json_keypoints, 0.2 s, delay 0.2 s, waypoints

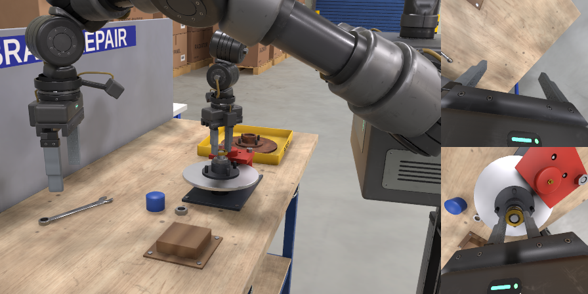R 473 -250 142, 0 0 -100, -64 -76 0, 36. L 620 313 271, 0 0 -100, -27 96 0, 110. Base. Camera 234 946 544, 19 -93 -31, -98 -21 3
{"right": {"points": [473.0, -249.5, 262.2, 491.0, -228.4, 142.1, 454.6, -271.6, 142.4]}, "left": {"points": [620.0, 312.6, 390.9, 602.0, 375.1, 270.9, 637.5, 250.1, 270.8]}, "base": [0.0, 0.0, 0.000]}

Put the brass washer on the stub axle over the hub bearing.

{"right": {"points": [473.1, -249.6, 254.1, 479.3, -242.4, 134.1, 466.4, -257.7, 134.2]}, "left": {"points": [619.8, 313.2, 390.9, 602.1, 375.2, 270.6, 637.5, 250.1, 271.1]}, "base": [0.2, 0.0, 0.000]}
